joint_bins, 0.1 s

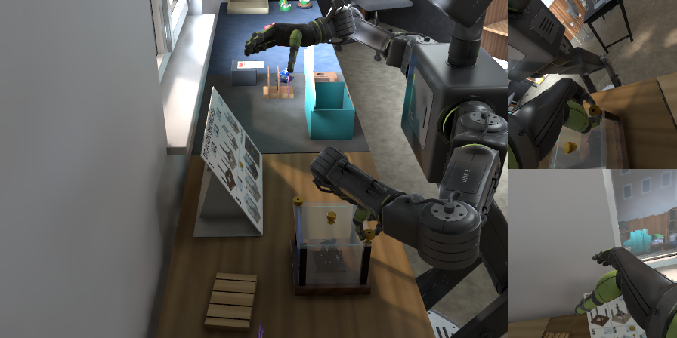R joints 95 59 -68 139 -140 67 -56, 455 -92 1277, 50 72 -47, 86 -36 35, 96, tips 15 -12 123, 21 106 124, 4 106 125, -13 107 122, -28 104 102. L joints 89 66 -97 128 122 -89 -98, 240 226 984, 0 0 -100, 93 38 -1, 11, tips 16 -28 124, 15 -64 125, 6 -45 63, -10 -43 56, -22 -42 50. Torso joints 456. Camera 480 1144 1754, 1 -84 -54, -100 0 -2

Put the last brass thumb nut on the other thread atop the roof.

128 128 128 128 128 128 128 255 128 128 128 128 128 128 128 128 128 128 128 128 128 128 128 127 128 128 128 127 129 128 0 128 128 128 128 128 128 128 128 128 128 128 128 128 128 128 128
